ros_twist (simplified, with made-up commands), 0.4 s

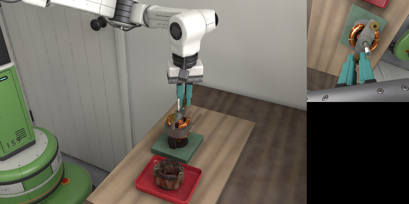R 756 246 170, 0 1 -100, -69 -72 0, 12. Camera 1235 -386 677, -58 61 -54, 74 68 -3

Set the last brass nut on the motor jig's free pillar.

twist: {linear: {x: 0.000, y: -0.001, z: -0.012}, angular: {x: -0.02, y: 0.01, z: -0.73}}
gripper: {position: 0.000}
